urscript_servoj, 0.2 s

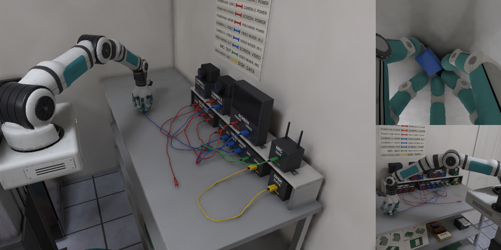R joints -51 75 48 0 57 151, 506 556 19, 0 -1 -100, -17 -99 1, 29, tips 0 -46 147, 19 -7 147, 8 8 147, -7 8 147, -20 -7 147. Torso joints 790. Base. Camera 207 -767 755, 33 78 -53, 92 -39 0
servoj([-0.8942, 1.3116, 0.8360, -0.0006, 0.9993, 2.6367])
rq_move(209)
set_thumb([0.000, -0.046, 0.147])
set_index([0.019, -0.007, 0.147])
set_middle([0.008, 0.008, 0.147])
set_ring([-0.007, 0.008, 0.147])
set_little([-0.020, -0.007, 0.147])
set_torso([0.790])
set_base([0.000, 0.000, 0.0000])

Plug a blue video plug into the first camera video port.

servoj([-0.8945, 1.3142, 0.8321, -0.0011, 1.0023, 2.6370])
rq_move(232)
set_thumb([0.000, -0.044, 0.147])
set_middle([0.004, 0.006, 0.146])
set_ring([-0.004, 0.006, 0.146])
set_base([0.000, 0.000, -0.0004])
